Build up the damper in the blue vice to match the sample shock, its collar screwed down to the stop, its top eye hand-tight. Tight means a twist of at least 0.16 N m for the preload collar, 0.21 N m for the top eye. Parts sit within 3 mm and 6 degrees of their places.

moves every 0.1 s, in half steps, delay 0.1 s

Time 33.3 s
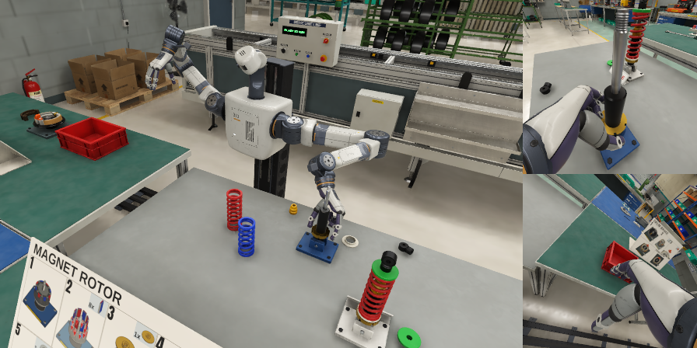C533 R396615606499600500440499420096t515488623i521606624m504606625r487607622l472604602e402617691 L558674437461580455424500565046t515495624i515412625m506457574r490460566l479461560e621642529

L500500500
L500500502500502500500t500496500i500505500
L500500500500506500500t500496500i500505500
L500502500500508500500t499496500i500505500
L502500498500508500500t500501500i500505500
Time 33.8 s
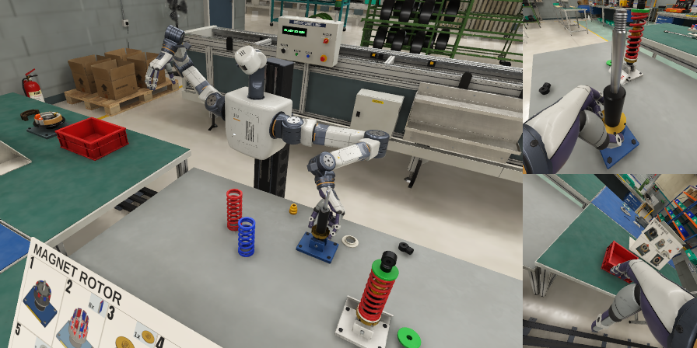C533 R396615606500600500440500420096t515488623i521606624m504606625r487607622l472604602e402617691 L557674437460580455425500567037t516490624i515419625m506457574r490460566l479461560e621642529

L502500498500516500500t500499500i500502500
L502500498500530500500t500492499i501507499m500500499r500500499l500500499
L502500498500540500500t500484498i502513498m500500497r500500497l500500497
L504500496500542500500t499482498i502517498l501500497
L504500496500536500500t497483498m500500497r500500497e508504523
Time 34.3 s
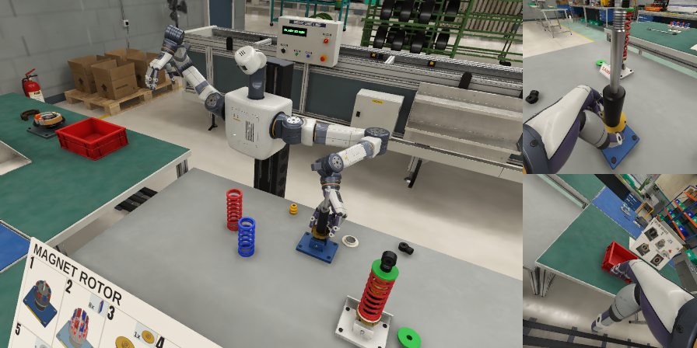C533 R396616606500600500440500420096t515488623i521606624m504606625r487607622l472604602e402617691 L557675437453580464439500579034t518488624i515422625m506457573r490460565l479461559e623641534

L504498498500528500500t495481497i501518497m500500497r500500497l501499497
L504498500500520500500i502517497m500500497
L502500500500498500500t493482497m500500497r500500497l500500498
Lt492482497m500500497r500500497l500500498
hold
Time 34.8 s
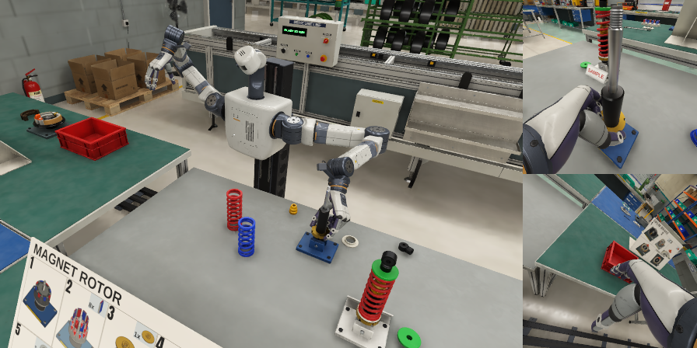C533 R396616606500600500440500420096t515488623i521606624m504606625r487607622l472604602e402617691 L557675437448581472454500589033t521488625i514423625m506456568r491460560l479460554e624642537

Lt492481497m500500497r499499498l500499498
hold
Lt494485498i502514498r500499499
Lt497494500i501505500m500500501r501500500
L502502500t500501500i500499500r501501501l500501501
Lt500503500i500497500r500501501
L502500502t499504500i500495500m500500501
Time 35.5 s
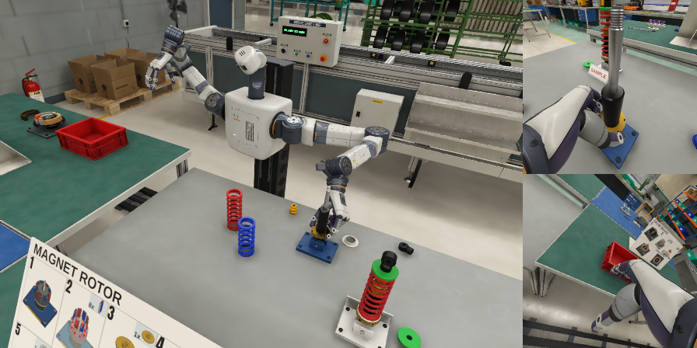C533 R396616606500600500440500420096t515488623i521606624m504606625r487607622l472604602e402617691 L557675437448580471451500587036t521490625i515422625m506456565r491460558l479460552e624642536

L502496502t496508500i500490500m500500504r500500502l500500502
L502494502t496506500i500492500m500500506r499499505l500501504
L521494510t496502500m500500506l501501503
L546496520500494500500t497496500i500505500m500500505r499500506l501500505
L577496533500476500500t498489500r500500504
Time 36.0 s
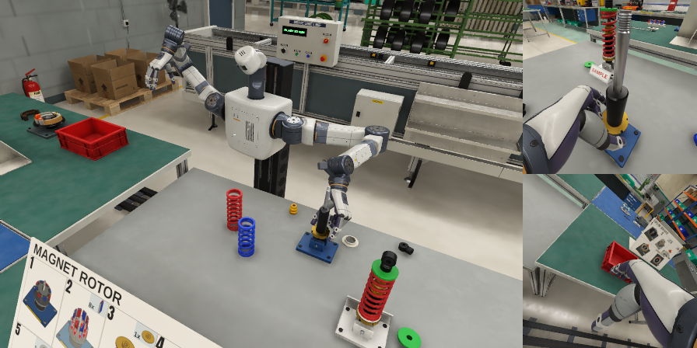C533 R396616606500600500440500420096t515488623i521606624m504606625r487607622l472604602e402617691 L560674438448581471452500587047t516496625i515412625m506457572r490460563l479461557e624641538

L597498539500456502500i500505500l500500502
L605512535500454502500t500501500e510500567
L600530529500466500500t501497500i501509500m500500499r500500499l500500499e508502565
L575544519500484500500t500501499i500502500m500500501r500500499l501500500e504506547
L547548510t501492499i501507499m500500499r500500499l500500499
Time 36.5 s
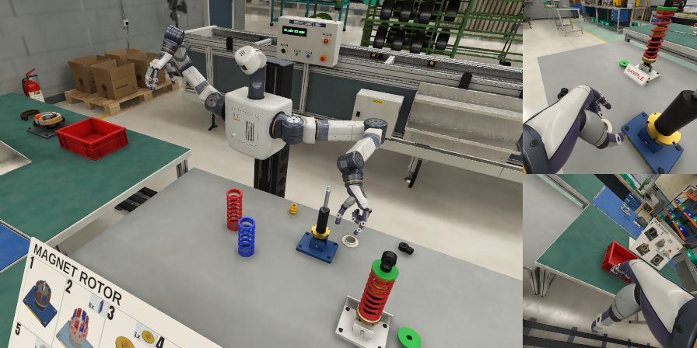C533 R396616606500600500440500420096t515488623i521606624m504606625r487607622l472604602e402617691 L583677445458580457429500570033t515488625i515423625m506457574r490460566l479461559e627640554

L522534504t500499500i500497500m500500501r500500501l500500501
hold
hold
L500500500
hold
L500508500
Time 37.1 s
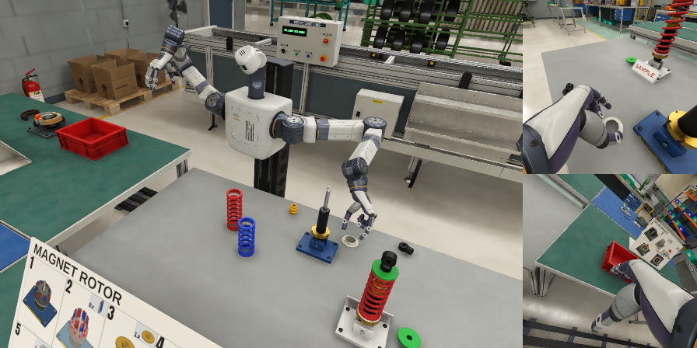C533 R396616606500600500440499420096t515488623i521606624m504606625r487607622l472604602e401617691 L587683446458580457428500570033t515486625i515420625m506457575r490460566l479461560e628641559

L498524500
L498540502t500495500i500505500
L498544502
L500534500t500495500i500505500
L502518500t500496500i500505500
